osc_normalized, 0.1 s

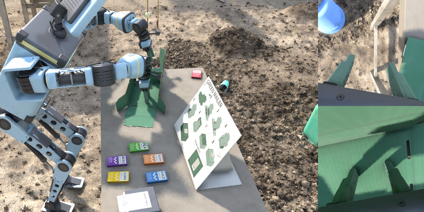R 554 43 816, 11 1 -99, 6 -100 0, 50. L 522 437 842, 34 -4 -94, 4 -100 6, 60. Base. Camera 817 -1610 1948, -10 81 -58, 99 13 1

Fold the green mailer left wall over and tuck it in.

[0.000, 0.000, 0.000, 0.000, 0.000, 0.000, 0.08, 0.000, 0.000, 0.000, 0.000, 0.000, 0.000, -0.09, 0.000, 0.000, 0.000]
